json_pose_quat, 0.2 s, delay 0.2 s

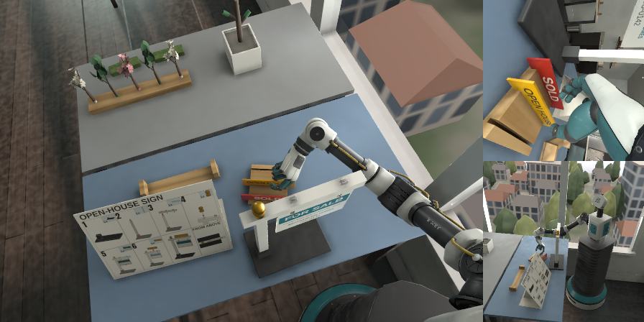R 574 -320 853, 66 28 -70, -40 92 0, 48, tips 15 15 124, 24 78 125, 6 79 125, -10 40 66, -21 39 59. Base. Camera 363 106 1891, 30 -37 -88, -87 -48 -9
{"arm": {"position": [0.574, -0.320, 0.853], "rotation": [0.380, -0.187, 0.902, 0.077], "gripper": 0.048, "thumb": [0.015, 0.015, 0.124], "index": [0.024, 0.078, 0.125], "middle": [0.006, 0.079, 0.125], "ring": [-0.010, 0.040, 0.066], "little": [-0.021, 0.039, 0.059]}, "base": [0.000, 0.000, 0.000]}

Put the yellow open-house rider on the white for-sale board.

{"arm": {"position": [0.585, -0.315, 0.822], "rotation": [0.375, -0.188, 0.905, 0.075], "gripper": 0.032, "thumb": [0.015, 0.023, 0.124], "index": [0.024, 0.068, 0.125], "middle": [0.006, 0.070, 0.125], "little": [-0.021, 0.039, 0.060]}}
